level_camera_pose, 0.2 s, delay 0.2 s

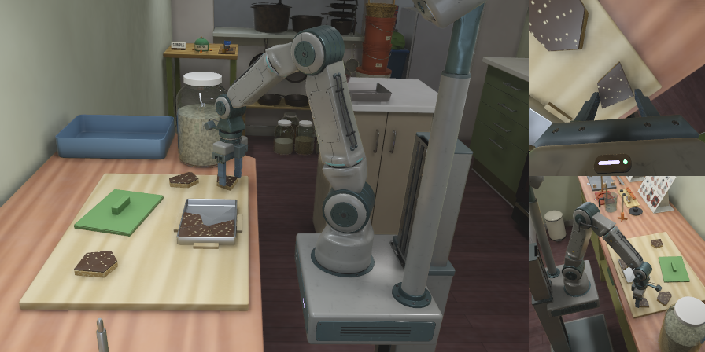R -82 602 1304, 0 100 1, 57 -1 82, 64. Base. Camera 649, 1 41 91, 100 -3 0
R480650576500600501557499582064 B500500500

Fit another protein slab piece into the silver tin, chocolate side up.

R480648576500600501557499582060
